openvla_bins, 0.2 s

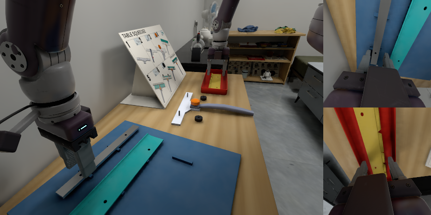R 278 -178 865, 4 87 48, -95 -11 29, 62. L -166 116 346, 3 87 49, 88 21 -43, 38. Base. Camera 314, -4 -87 -48

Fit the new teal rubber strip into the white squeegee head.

115 123 112 128 128 128 217 142 123 121 128 128 128 185 128 128 128
